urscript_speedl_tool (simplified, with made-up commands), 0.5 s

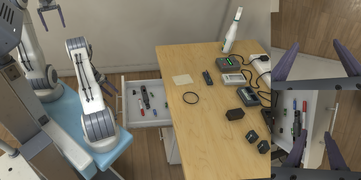R -162 907 816, 61 78 -13, -79 60 -12, 39. L -449 542 977, 0 100 0, -92 0 -40, 80. Camera 1043, -2 73 68, 100 3 0

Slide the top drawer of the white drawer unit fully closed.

right: speedl(in_tool([-0.018, 0.095, 0.125, 0.29, -0.23, 0.12]), a=5)
right: rq_move(129)
left: speedl(in_tool([0.000, 0.000, 0.000, 0.00, 0.00, 0.00]), a=5)
left: rq_move(0)
